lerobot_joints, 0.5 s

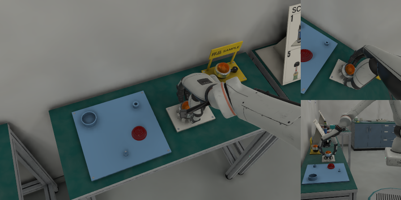R joints -20 18 113 -19 15 16, 640 219 51, 0 -1 -100, 97 25 0, 64, tips 22 24 177, 34 109 178, 8 109 178, -14 57 94, -30 55 84. Torso joints 396. Camera 147 393 880, 53 -4 -84, -2 -100 4
{"j1.pos": -19.9, "j2.pos": 18.3, "j3.pos": 112.6, "j4.pos": -19.4, "j5.pos": 14.6, "j6.pos": 15.7, "grip.pos": 47, "thumb_x.pos": 21.7, "thumb_y.pos": 23.5, "thumb_z.pos": 176.7, "index_x.pos": 33.9, "index_y.pos": 109.1, "index_z.pos": 177.9, "middle_x.pos": 8.4, "middle_y.pos": 108.7, "middle_z.pos": 177.9, "ring_x.pos": -13.9, "ring_y.pos": 57.5, "ring_z.pos": 93.5, "little_x.pos": -30.1, "little_y.pos": 55.5, "little_z.pos": 84.4, "t1.pos": 396.1}

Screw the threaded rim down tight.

{"j1.pos": -16.0, "j2.pos": 19.3, "j3.pos": 111.1, "j4.pos": 24.7, "j5.pos": 17.2, "j6.pos": -41.5, "grip.pos": 47, "thumb_x.pos": 21.9, "thumb_y.pos": 23.0, "thumb_z.pos": 176.7, "index_x.pos": 33.9, "index_y.pos": 109.1, "index_z.pos": 177.8, "middle_x.pos": 8.4, "middle_y.pos": 108.1, "middle_z.pos": 178.0, "ring_x.pos": -14.0, "ring_y.pos": 57.6, "ring_z.pos": 93.5, "little_x.pos": -30.4, "little_y.pos": 55.3, "little_z.pos": 84.8, "t1.pos": 396.1}
